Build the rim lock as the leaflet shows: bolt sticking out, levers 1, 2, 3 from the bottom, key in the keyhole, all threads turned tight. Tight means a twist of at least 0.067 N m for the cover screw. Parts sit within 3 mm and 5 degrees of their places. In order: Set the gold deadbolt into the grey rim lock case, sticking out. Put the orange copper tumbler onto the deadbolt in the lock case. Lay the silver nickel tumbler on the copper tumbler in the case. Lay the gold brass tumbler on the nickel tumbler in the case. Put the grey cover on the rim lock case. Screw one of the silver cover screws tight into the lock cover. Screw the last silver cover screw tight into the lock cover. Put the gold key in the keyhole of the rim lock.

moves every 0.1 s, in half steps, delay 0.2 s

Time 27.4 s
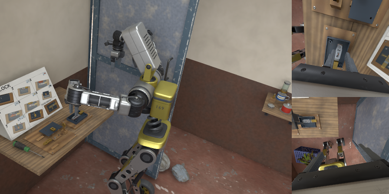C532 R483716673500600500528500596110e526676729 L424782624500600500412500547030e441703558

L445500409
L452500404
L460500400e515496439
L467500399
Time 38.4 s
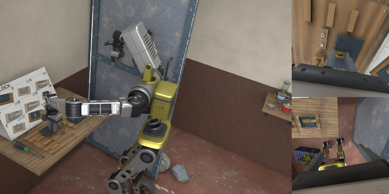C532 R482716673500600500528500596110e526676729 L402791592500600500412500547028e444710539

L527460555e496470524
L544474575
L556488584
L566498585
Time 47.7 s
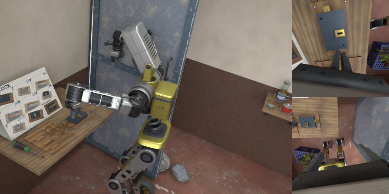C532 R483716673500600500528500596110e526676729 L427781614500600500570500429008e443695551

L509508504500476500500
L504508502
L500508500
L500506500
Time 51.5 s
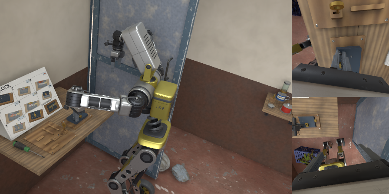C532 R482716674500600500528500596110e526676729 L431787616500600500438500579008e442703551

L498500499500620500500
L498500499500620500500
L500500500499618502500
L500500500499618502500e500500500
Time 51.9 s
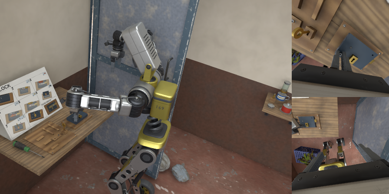C532 R483716673500600500528500596110e526676729 L431787616500600500521500598008e442704550

L500500500500612500500
L500500500500570500500
L500498500500526500500
hold
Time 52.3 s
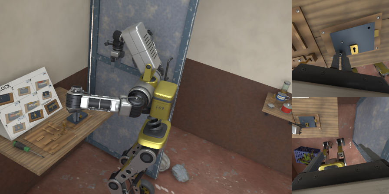C532 R483716673500600500528500596110e526676729 L431787616500600500586500551008e442705550

hold
L499498502500500500510
L499498502500500500508
L500500500
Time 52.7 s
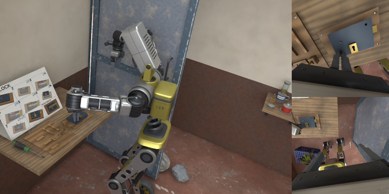C532 R482716673500600500528500596110e526676729 L431787616500600500588500547008e442705550

hold
L501502498500492500500
L500500500500450500500
L500500500500406500500e500494506
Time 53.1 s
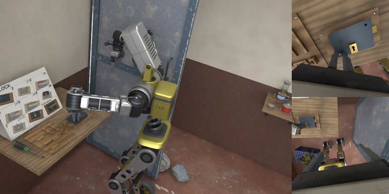C532 R483716673500600500528500596110e526676729 L431787616500600500588500548016e442705550

L500500500500386500500
L500500500500382500500
L500500500500382500500
L500500500500380500500e500492504
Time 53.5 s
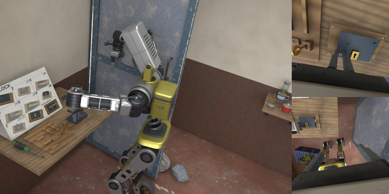C532 R483716673500600500528500596110e526676729 L431787616500600500539500592016e442704550

L500500500500380500500
L500498500500382500500
L500500500500382500500
L500500500500380500500
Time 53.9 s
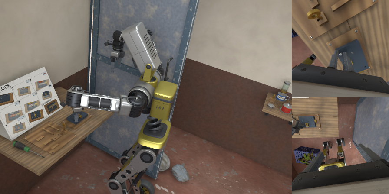C532 R483716674500600500528500596110e526676729 L431787616500600500454500589016e442703551

L500500500500380500500e500492504
L500500500500382500500
L500500500502382501500
L500500500500380500500
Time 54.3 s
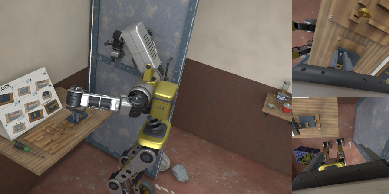C532 R483716673500600500528500596110e526676729 L431787616500600500402500520016e442702551

L500500500500380500500e501488503
L500498500500382500500
L500498500500382500500
L500500500500380500500
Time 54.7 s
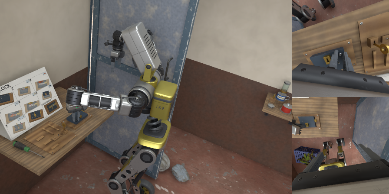C532 R482716673500600500528500596110e526676729 L431787616500600500422500437016e442701552

L500502500500380500500
L500500500500382500500e501490509
L500500500500382500500
L500498500500380500500
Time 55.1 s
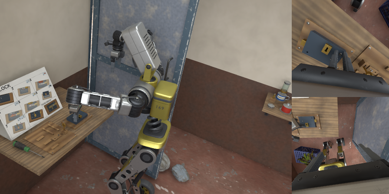C532 R483716673500600500528500596110e526676729 L431787616500600500499500400016e442700552

L502500501498380499500
L500500500500390500500e502486512
L500500500500430500500
hold
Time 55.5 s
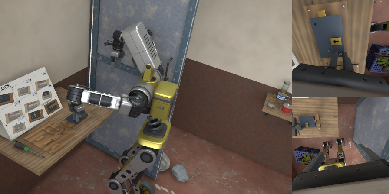C532 R483716673500600500528500596110e526676729 L431787616500600500576500435016e442698553

L500500500500496500500
hold
hold
L500500500500500500484
hold
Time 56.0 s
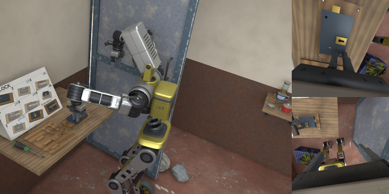C532 R483716673500600500528500596110e526676729 L431787616500600500588500452016e443696554

hold
hold
L500500500500508500500
L500500500500550500500
L500500500500594500500
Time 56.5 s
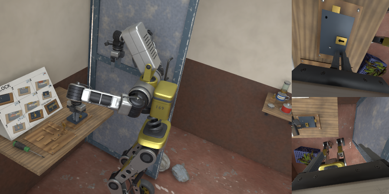C532 R483716673500600500528500596110e526676729 L431787616500600500588500452008e443696554

L500500500500614500500
L500500500500618500500
L500500500500620500500
L500500500500620500500e500504496
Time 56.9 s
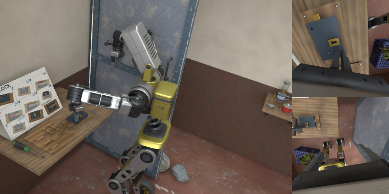C532 R483716673500600500528500596110e526676729 L431787616500600500548500412008e442698553

L500500500500618500500
L500500500500618500500
L500500500500620500500
L500500500500620500500
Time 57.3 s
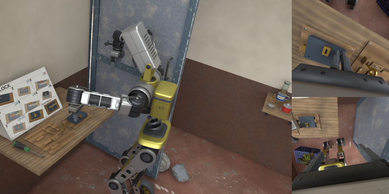C532 R483716673500600500528500596110e526676729 L431787616500600500463500407008e442700552

L500500500500618500500e500502500
L500500500500618500500
L500500500500620500500
L500500500500620500500
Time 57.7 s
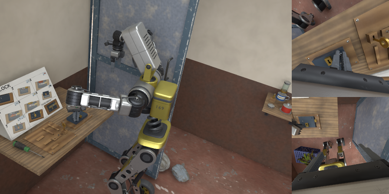C532 R483716673500600500528500596110e526676729 L431787616500600500405500469008e442701551

L500500500500620500500
L500500500500618500500e500500500
L500500500500618500500
L500500500500620500500
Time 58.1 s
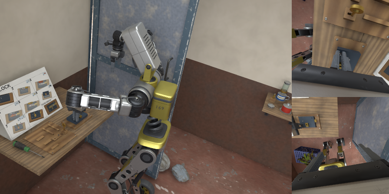C532 R482716673500600500528500596110e526676729 L431787616500600500416500554008e442703551

L500500500500620500500
L500500500500618500500e500500500
L500500500500618500500
L500500500500620500500
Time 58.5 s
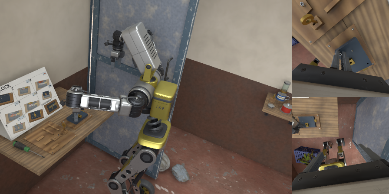C532 R483716673500600500528500596110e526676729 L431787616500600500489500599008e442704550

L500500500500620500500
L500500500500610500500
L500500500500570500500
L500500500500526500500
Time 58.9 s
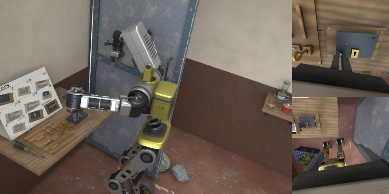C532 R482716673500600500528500596110e526676729 L431787616500600500569500572008e442705550

hold
hold
L500500500500500500510
L500500500500500500508
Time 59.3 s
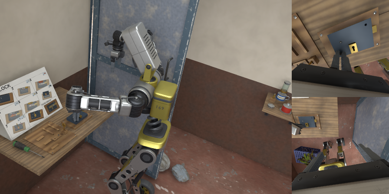C532 R483716673500600500528500596110e526676729 L431787616500600500588500547008e442705550

hold
hold
L500500500500474500500e500490504
L500500500500426500500
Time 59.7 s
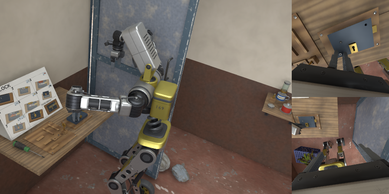C532 R483716673500600500528500596110e526676729 L431787616500600500588500547016e442705550

L500500500500394500500
L500500500500384500500
L500500500500380500500
L500500500500380500500e500492504
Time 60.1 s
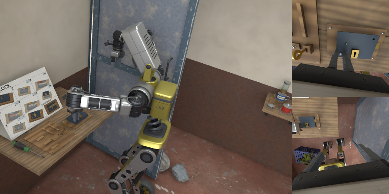C532 R483716673500600500528500596110e526676729 L431787616500600500549500587016e442704550

L500500500500382500500
L500498500500382500500
L501500498500380500500
L500500500500380500500
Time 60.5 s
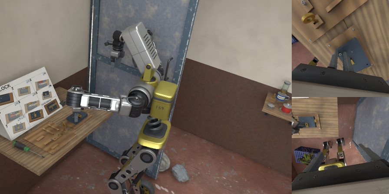C532 R483716674500600500528500596110e526676729 L431787616500600500464500593016e442703551

L500500500500380500500e500492504
L500500500500382500500
L500500500502382501500
L500500500502380501500
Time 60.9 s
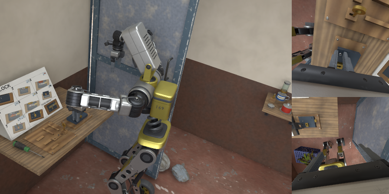C532 R483716673500600500528500596110e526676729 L431787616500600499405500531016e442702551

L500500500500380500500e500492504
L500500500500382500500
L500500500500382500500
L500500500500380500500
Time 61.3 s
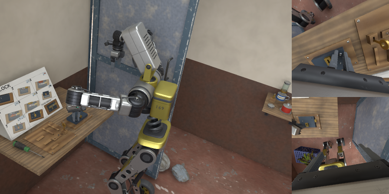C532 R483716673500600500528500596110e526676729 L431787616500600500416500446016e442701551

L500500500500380500500e501488507
L500500500500382500500
L500498500500382500500
L502498501500380500500
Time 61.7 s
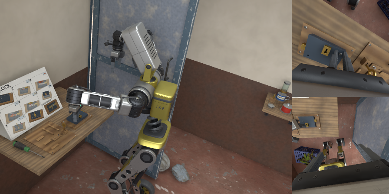C532 R483716673500600500528500596110e526676729 L431787616500600500488500401016e442700552

L500500500500380500500
L500500500500382500500e501488507
L500500500500408500500
L500500500500454500500
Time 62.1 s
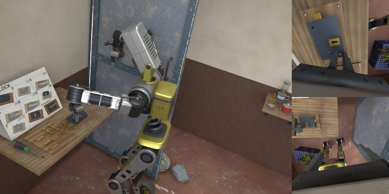C532 R483716673500600500528500596110e526676729 L431787616500600500569500427016e442698553

hold
hold
L500500500
L500500500500500500484
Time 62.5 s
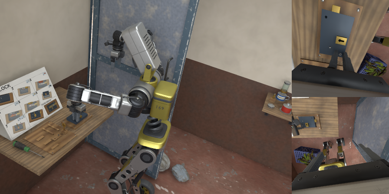C532 R483716673500600500528500596110e526676729 L431787616500600500588500452016e443697554

hold
hold
hold
L500500500500526500500
L500500500500574500500
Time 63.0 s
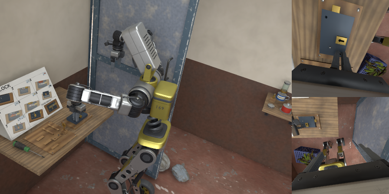C532 R483716673500600500528500596110e526676729 L431787616500600500588500452008e443697554

L500500500500606500500
L500500500500618500500
L500500500500620500500e500504496
L500500500500618500500
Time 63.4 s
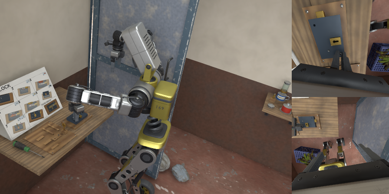C532 R482716673500600500528500596110e526676729 L431787616500600500558500418008e442698553

L500500500500618500500
L500500500500620500500
L500500500500620500500
L500500500500618500500e500500500
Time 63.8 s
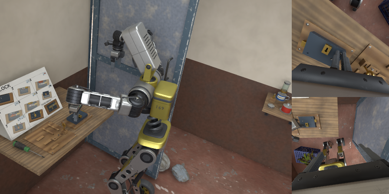C532 R482716673500600500528500596110e526676729 L431787616500600500474500404008e442700552

L500500500500618500500
L500500500500620500500
L500500500500620500500
L500500500500618500500
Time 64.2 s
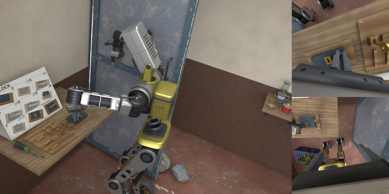C532 R483716673500600500528500596110e526676729 L431787616500600500409500459008e442701552

L500500500500618500500
L500500500500620500500e500500500
L500500500500620500500
L500500500500618500500
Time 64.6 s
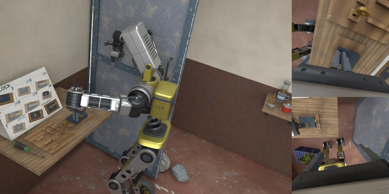C532 R483716673500600500528500596110e526676729 L431787616500600500410500544008e442703551

L500500500500618500500
L500500500500620500500
L500500500500620500500e500500500
L500500500500620500500
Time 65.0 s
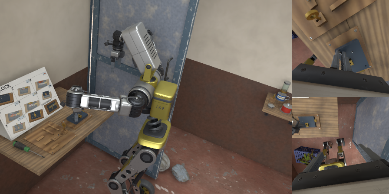C532 R483716673500600500528500596110e526676729 L431787616500600500477500597008e442704550

L500500500500618500500
L500500500500618500500
L500500500500592500500
L500500500500546500500
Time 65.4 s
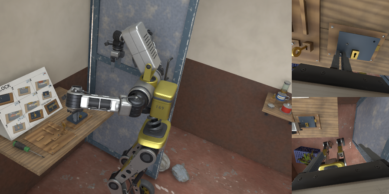C532 R483716673500600500528500596110e526676729 L431787616500600500561500579008e442704550

hold
L500500500500502500500
hold
hold
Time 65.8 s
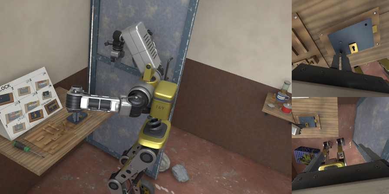C532 R483716673500600500528500596110e526676729 L431787616500600500588500547008e442705550

L500500500500500500510
L500500500500500500508
hold
hold
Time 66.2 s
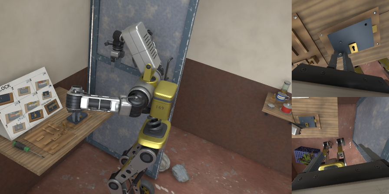C532 R483716673500600500528500596110e526676729 L431787616500600500588500547018e442705550

L500500500500472500500e500492504
L500500500500426500500
L500500500500394500500
L500500500500384500500
L500500500500380500500
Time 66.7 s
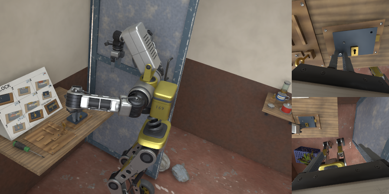C532 R483716674500600500528500596110e526676729 L431787616500600500567500575016e442704550

L500500500500380500500e500490504
L500500500500380500500
L500498500500382500500
L500500500500382500500
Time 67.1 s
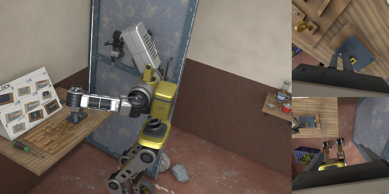C532 R482716673500600500528500596110e526676729 L431787616500600500485500599016e442704551

L500500500500380500500
L500500500500380500500
L500500500500382500500e500490504
L500500500500382500500
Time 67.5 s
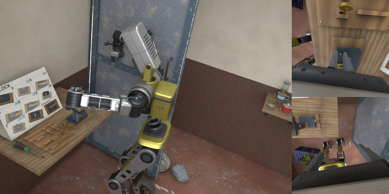C532 R483716673500600500528500596110e526676729 L431787616500600500414500551016e442703551

L500500500499380502500
L500500500500380500500
L500500500500382500500
L500500500500382500500e501490503
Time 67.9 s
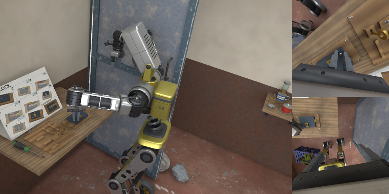C532 R483716673500600500528500596110e526676729 L431787616500600500406500466016e442702551

L500500500500380500500
L499500502500380500500
L500500500500382500500
L500500500500382500500e501486507
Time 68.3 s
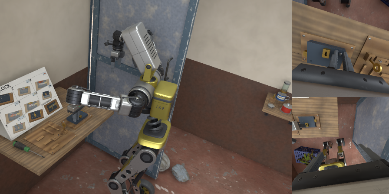C532 R483716674500600500528500596110e526676729 L431787616500600500466500406016e442700552

L500500500500380500500
L500498500500380500500
L500500500500382500500
L500500500500408500500
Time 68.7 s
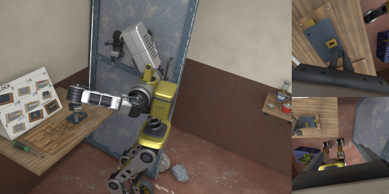C532 R483716673500600500528500596110e526676729 L431787616500600500551500414016e442698553

L500500500500454500500
hold
hold
L500500500500500500484
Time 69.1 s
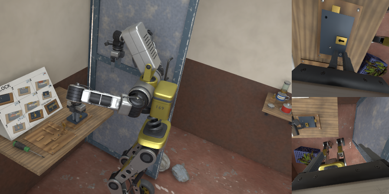C532 R483716673500600500528500596110e526676729 L431787616500600500588501452016e443697553

hold
hold
hold
L500500500500508500500
L500500500500550500500
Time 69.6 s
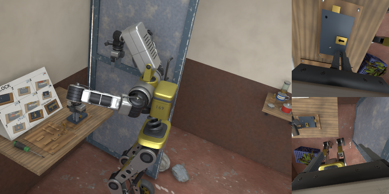C532 R483716673500600500528500596110e526676729 L431787616499600500588501452008e443697553

L500500500500594500500
L500500500498614499500
L500500500500618500500e499504502
L500500500500618500500
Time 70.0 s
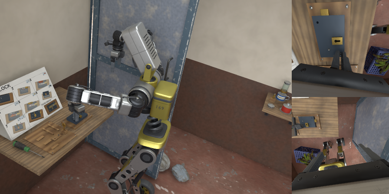C532 R482716673500600500528500596110e526676729 L431787616500600500566501425007e442698553

L500500500500620500500
L500500500500620500500
L500500500500618500500
L500500500500618500500
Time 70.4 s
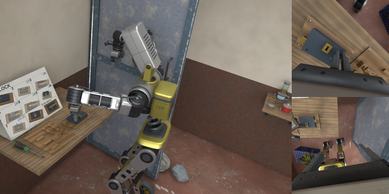C532 R483716673500600500528500596110e526676729 L431787616500600500484500401007e442699552

L500500500500620500500e500500500
L500500500500620500500
L500500500500618500500
L500500500500618500500
